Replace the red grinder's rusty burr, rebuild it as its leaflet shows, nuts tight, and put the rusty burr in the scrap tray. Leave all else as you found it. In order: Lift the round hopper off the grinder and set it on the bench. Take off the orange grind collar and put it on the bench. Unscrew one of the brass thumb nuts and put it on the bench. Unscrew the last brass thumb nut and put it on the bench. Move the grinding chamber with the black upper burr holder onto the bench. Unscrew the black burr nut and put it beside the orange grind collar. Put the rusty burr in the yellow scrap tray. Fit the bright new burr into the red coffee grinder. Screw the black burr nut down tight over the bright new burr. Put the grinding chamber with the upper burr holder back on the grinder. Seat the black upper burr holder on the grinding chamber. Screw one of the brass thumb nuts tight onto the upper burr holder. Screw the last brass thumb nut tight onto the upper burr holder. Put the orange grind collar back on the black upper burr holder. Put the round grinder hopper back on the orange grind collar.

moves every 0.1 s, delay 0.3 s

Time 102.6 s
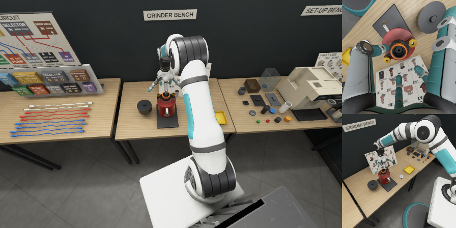C555 R490684432500600500494500600084t500450647i612464630m529540647r471540647l388464629e511569346

R500530499t500502500m499498500r501499500
R501527499t500505499i499501501m497496499r503496499l502501502
R501520499t500503500i500500499m498497500r502498500l501500500
R501511499t500506500i501500499m496495500r503495500
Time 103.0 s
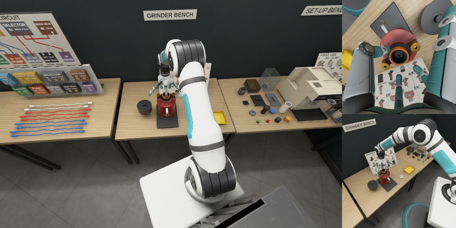C555 R490695431500600500494500600075t500455647i612463630m527537647r473537647l386463629e511573349

Rt500507500m495494500r504494500
Rt500510500m494492500r506492500
Rt500504500m497496500r503496500l499500500
Rt500504500m501501499r503496500
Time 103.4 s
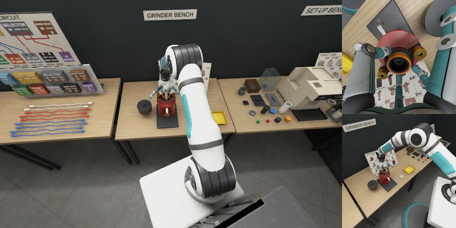C555 R490702431500600500494500600065t500460646i613463629m524532647r476533647l388464630e510578352

Rt500503499i499500501m498497499r502498499l501500501
Rt500507498i495502504m496494498r503495498l504501504
Rt500510496i494502505m494491497r505492497l506502505
Ri494502505m494493497l506502505
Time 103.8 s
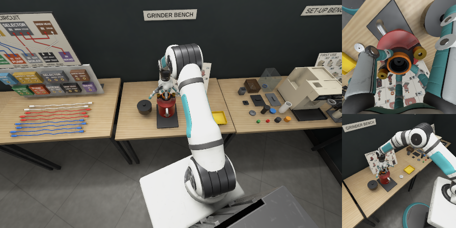C555 R490702431500600500494500600056t500465647i613463629m522530647r479529647l387463629e510578352

Rt500511496i494502505m494492497l506502505
R501497499t500510496i494502505r505492497l506502505
R501486500500499500500i494502504l506502505
R505474501500496500500i494502504l506502504
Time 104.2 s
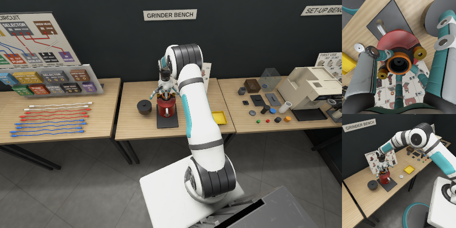C555 R490702431500600500494500600053t500466646i607465634m520528646r479528647l393465634e510578352

R524474504500490500500i493502504l505502503
R545483508500484500500i493502504
R557495510500478500500i493502504l505502503
R558506511500475500500i493502504l505502503
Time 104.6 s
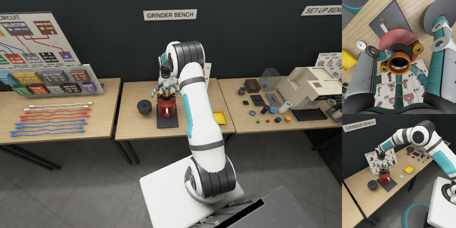C555 R492695432500600500489500599053t500466646i599468639m520528646r479528647l400468640e511575350

R551522510500473500500
R543535509500472500500
R533546506500474499500m495492497l503500501
R524552504501477499500
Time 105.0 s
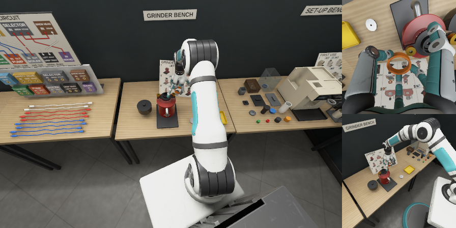C555 R515695437500600500457500590053t500466646i591470644m520528646r479528647l406470643e521574351

R516556502501479500500
R511558501501481500500l502501501
R507559500501483499500
R504557499501485499500
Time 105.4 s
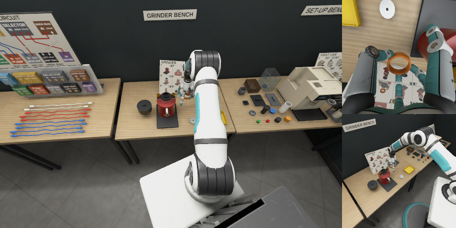C555 R529716439500600500427500568053t500466646i589471645m520528646r479528647l409470644e528588358

R501550499501489500500
R500540499501494500500
R500527499501497500500
R500516499t500508498m496494498r504493498
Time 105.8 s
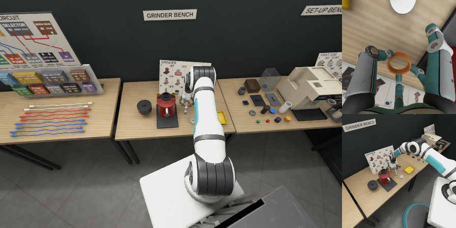C555 R532741439500600499412500548053t500466646i589471645m520528646r479528647l410471645e530607364

R500507499t500503499m499498499r501498499
Rt500499500m500501500r500501500
Rr500501500
Rm501501500r500501500
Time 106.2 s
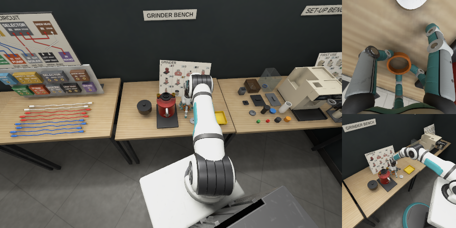C555 R532752440500600500410500544053t500466647i589471645m520528647r479528647l410471645e530619365

Rt500499500r499501500
Rt500497500m502502500r498502500
Rt500493500i508498496m504505500r496505500l492497496
Rt500493500i513496492m504505500l487496492
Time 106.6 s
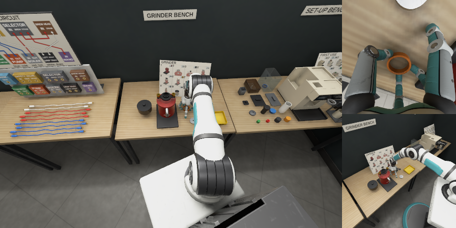C555 R532753440500600500410500544057t500464647i589471645m521530647r478530647l410471645e530620365

Ri517494489l483494488
hold
R500497499i510497492l491497493
R500485499i506498494l495499496
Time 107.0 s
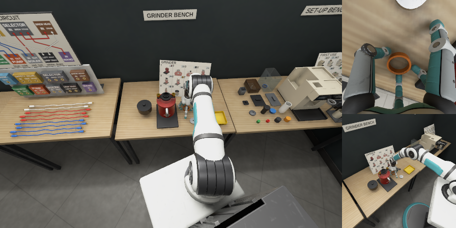C555 R532753440500600500410500544069t500457647i598468640m525534647r475534647l401468640e530619365

R500471499l496499497
R500457499i503499497l497499497
R500449499
R500445499
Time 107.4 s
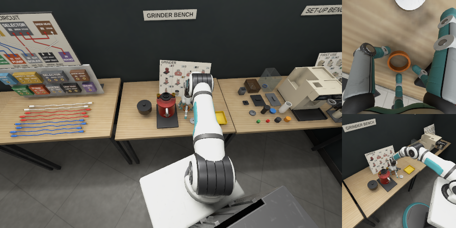C555 R532749439500600500410500544071t500456647i610464631m526535647r474535647l390464632e530617365

R500445499l499500499
R500445500l499500500
R500445499499500500500
R500446499
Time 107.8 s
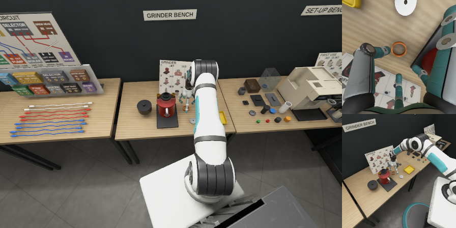C555 R532727440500600501410500544071t500456647i613463629m526535647r474535647l388464629e530599362

R500448499
R500458499
R500471499
R500485499
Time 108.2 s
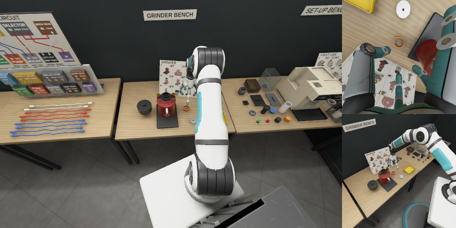C555 R531703440500600500410500544071t500456647i613463629m526535647r474535647l387463629e530583357

hold
hold
hold
hold
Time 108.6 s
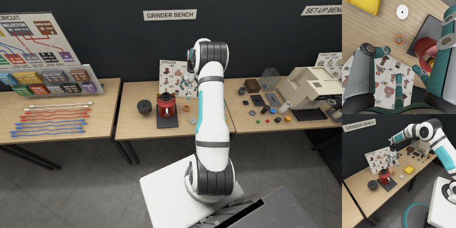C555 R531693440500600500410500544071t500456647i613463629m526535647r474535647l387463629e530576353

Rt500493502i496501504m504506502r496506502l504501503
Rt500478504i488504510m513518504r487518504l512504510
Rt500467503i479507515m521530502r479530502l521507514
Rt500464498i477508514m522530498r478531498l522507514
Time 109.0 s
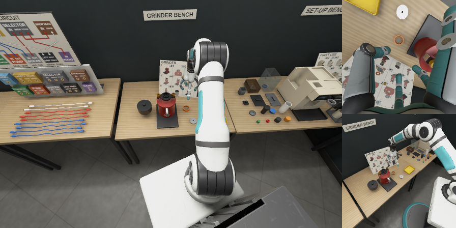C555 R531693440500600500410500544071t500456647i613463629m526535647r474535647l387464629e530576353

Rt500476496m515521496r485521496
Rt500486496r493510496
Rl504501501
Rt500498499m501501499r499501499
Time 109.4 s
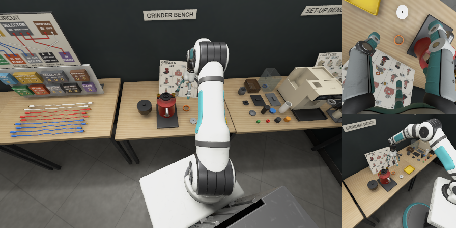C555 R531693440500600500410500544149t500418649i591470644m548567649r451567649l409470645e530576353

R500498499500504500500t500506500i498501500m499499499r500499499l502501499
R499495499500520500500t500511500i494502500m497496500r503496500l505502500
R497492498500538500500t500512500i492503500m496494500r505494500l507502500
R493492497500547500500t500510500i491503500m495492500r506492500l509503500
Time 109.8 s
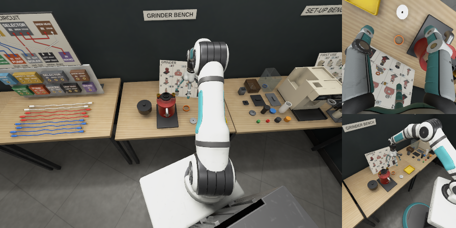C555 R531693440500600500411500545158t500410646i586472647m553572647r447572647l415472647e530576353

R489492496500548500500t500507500i491503500m494492500r506492500l510503500
R486494495500548500500t500505500i490503500m494492500r506492500l510503500
R483496494500548500500t500504500i490503500m494492500r506492500l510503500
R480497493500547500500t500504500i489503500m494492500r506491500l510503500
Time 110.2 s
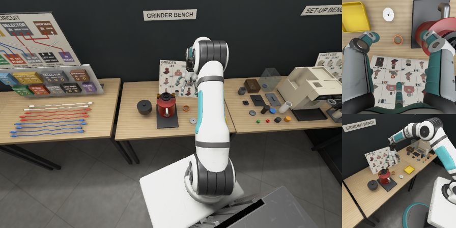C555 R529690439500600500449500586140t500424647i576476647m547564647r454564647l424476647e529575352

R478497493500547500500t500505500i489503500m494491500r506491500l510503500
R478498493500547500500t500506500i489503500m494491500r507491500l510504500
R480500493500547500500t500507500i490504500m494491500r507491500l511504500
R480500493500548500500t500508500i490504500m493491500r507490500l511504500
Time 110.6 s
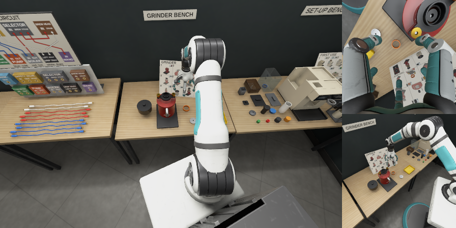C555 R521689437500600500518500598120t500430647i563479647m540554647r461554647l437479647e525573350

R479500493500548500500t500508500i489504500m493491500r507490500l511503500
R481502493500548500500t500509500i489503500m493491500r507490500l511503500
R484503494501548500500t500509500i489503500m493491500r507491500l511503500
R488505496501548500500t500510500i489504500m493491500r507491500l511504500
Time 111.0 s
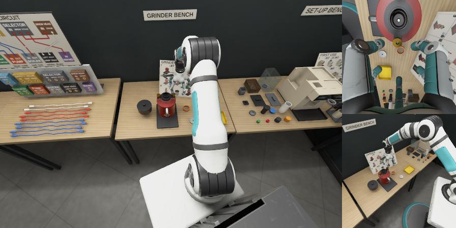C555 R512689434500600500578500562096t500439647i551484647m532544647r469543647l449484647e521571349

R490505497500548501500t500510500i489504500m493490500r507491500l511504500
R494507497500547501500t500510500i488504500m493490500r507490500l511504500
R497507498500544500500t500511500i488504500m493490500r507490500l511504500
R499505498500527500500t500511499i494502499m496495499r503495499l506502499
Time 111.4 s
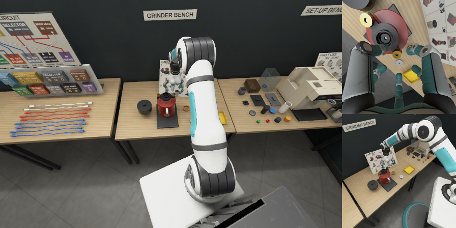C555 R505691433500600500600500494070t500451647i538488647m524533647r477532647l462488647e518571349

R500501499500509500500t500511499i494502499m496495499r503495499l506502499
Rt500511500r502497500
Rt500501500r501498499
Rt500502498i493502497m495493497r505494497l508502497
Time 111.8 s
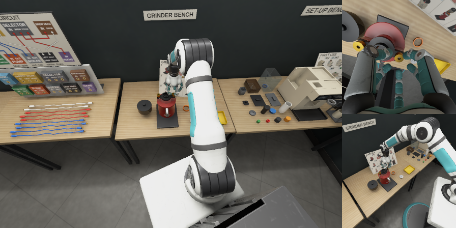C555 R504694432500600500585500447045t500465646i526492647m517523647r484522647l473491647e517573350

Rt500502500i500500501m499499500r500499500l501500500
Ri501499501r499501501
Rt500502501
R501501499t500499500i500500499m501500500r500500501l500500501
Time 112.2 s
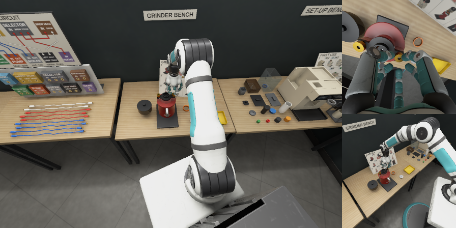C555 R504694432500600500584500447033t500471645i521493645m513518645r487518645l479493645e517573350

R500507499t500504498i494502497m497495497r504495497l506502497
R500514499t500501500i501500500m501501500r500501500l499500500
R500515499i499500500m499500500r501499500l501500500
R501513499t500503499i496502498m497496498r503496498l505502498
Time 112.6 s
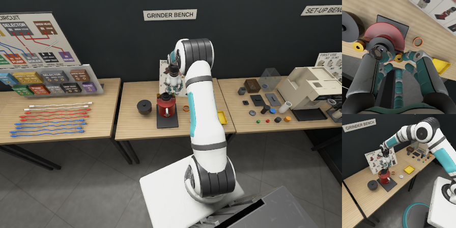C555 R504695432500600500585500447034t500473646i522493646m514519646r486519646l478493646e517573350

R501508499t500501501i499500501m500500501r500499501l501500501
R501503499t500504500i498501501m499499501r501498501l502501501
Rt500506501i504499502m503503502r501499502l497499502
Rt500504501r502497501
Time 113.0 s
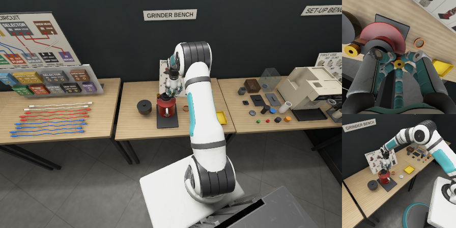C555 R504701432500600499585500447027t500476645i519494645m512516645r489516645l482494645e516576352

Rt500504500r503497500l497499500
Rt500501499i497501499m499498499r502498499l502501499
Rt500505497i492502497m495494497r504495496l508503497
Ri492503497m495493497r504494496
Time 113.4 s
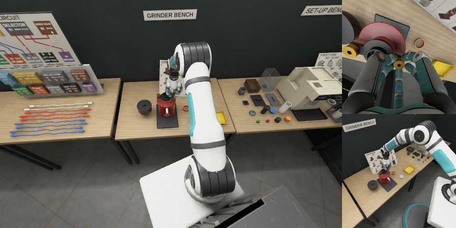C555 R504701432500600500585500447025t500480647i522493647m514519647r489515647l479493647e516577352

hold
Rt500505498i494502497m497495498r504493496l506502497
Rt500508496i491503495m495493496r506491494l509503495
R500499500501494500500t500509496i489503494m494491495r507489493l511503494
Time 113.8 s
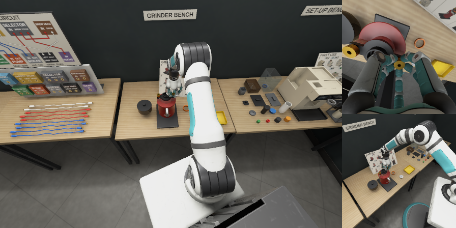C555 R504702432500600500585500447021t500481646i519494646m512516645r490514646l483495645e516577352

R500499500501485500500
R501498499500470500500t500508496r508489493
R501498500500456500500t500510495i487503493m493489493r509487491l513505493
R500498500500450500500t500511494i485504492m492487492r510486490l514506492
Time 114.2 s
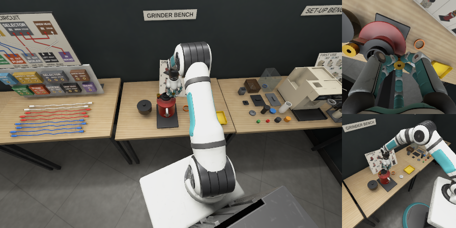C555 R504702432500600500588500452020t500482646i518495645m511516645r490514646l484494645e516577352

R500498499500449500500t500512493i484504491m491486491r511485489l515506491
R500498500500449500500
R500498500500448501500
R500498499500448501500
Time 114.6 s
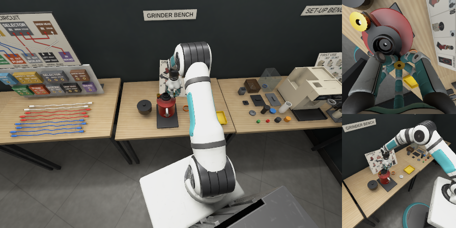C555 R504702432500600500599500515020t500482646i518495645m511515645r490513646l484494645e516577352

R500498499500449500500
R500498499500449500500
R499498499500448500500
R499498499500448500500i484501492m492485491l515507491
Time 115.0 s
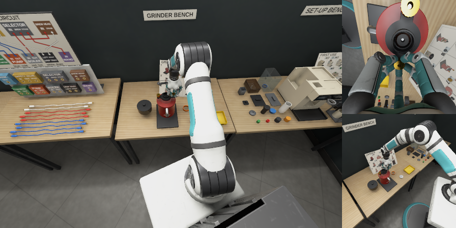C555 R504702432500600500560500580019t500483646i518495645m511515645r490513646l484495645e516577352

R500499498500448500500m493485491l515509490
R500498498500448500500
R500498498500448500500
R500498498500449500500
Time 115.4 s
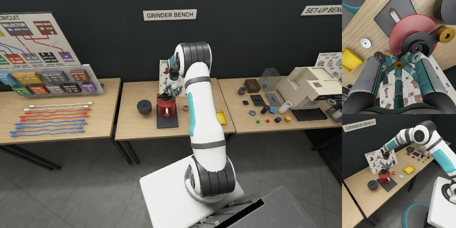C555 R504702432500600500487500599019t500482646i517495645m510515645r489513646l484494645e516577352

R500498498500449500500
R500499498500448500500
R500499498500448499500i484503491m495485491
R500499498500448499500
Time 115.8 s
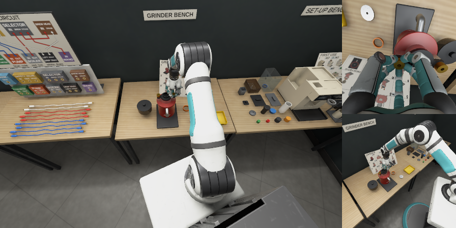C555 R504701432500600500421500562019t500482646i518495645m510515645r490513646l484495645e516577352

R500498497500448500500
R501498497500449500500
R501498498500449500500
R501498498500448500500
